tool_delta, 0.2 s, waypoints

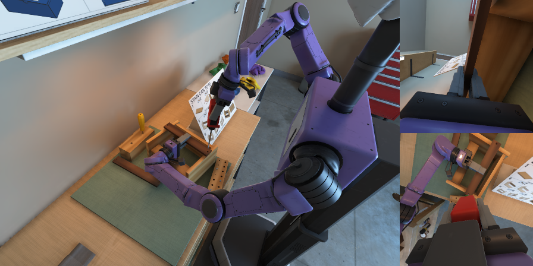R 93 485 610, -26 97 0, 0 0 100, 46. L 3 718 693, 62 0 78, 0 100 0, 16. Base. Camera 874, 6 70 71, 100 -9 0

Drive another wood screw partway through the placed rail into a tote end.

R500500499500500500490 L501499501501500499485 B500500500
